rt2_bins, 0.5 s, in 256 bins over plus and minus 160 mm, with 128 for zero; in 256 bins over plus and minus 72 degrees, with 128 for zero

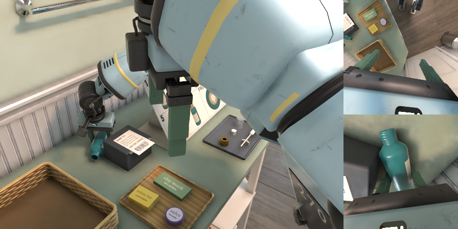R 538 -568 26, -6 -20 -98, 96 -29 0, 51. L 430 -45 450, 0 0 -100, 0 100 0, 110. Base. Camera 502 266 664, -21 -81 -55, -97 24 2

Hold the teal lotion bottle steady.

0 131 128 162 135 126 127 161 123 120 107 120 113 86 0 128 128 128
